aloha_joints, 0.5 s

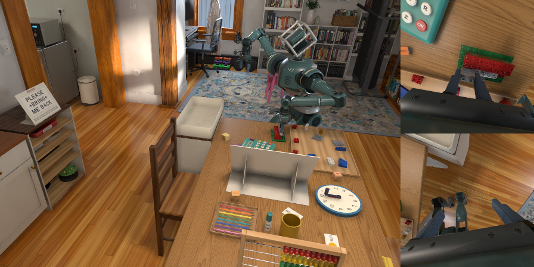R joints -7 129 31 122 -47 84 -136, 321 -266 1054, 0 0 -100, 0 -100 0, 110. L joints 98 83 -109 125 -96 80 13, 338 353 819, 0 0 -100, -48 -88 0, 31. Torso joints 303. Base. Camera 1458 1794 1768, -30 -82 -49, -94 34 1
[1.703, 1.455, -1.896, 2.181, -1.672, 1.405, 0.228, 0.28, -0.131, 2.255, 0.539, 2.134, -0.818, 1.474, -2.378, 1.00, 0.303, 0.000, 0.000, 0.000]

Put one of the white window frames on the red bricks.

[1.668, 1.439, -1.912, 2.173, -1.703, 1.363, 0.242, 0.19, -0.132, 2.256, 0.539, 2.133, -0.818, 1.474, -2.379, 1.00, 0.303, 0.000, 0.000, 0.000]
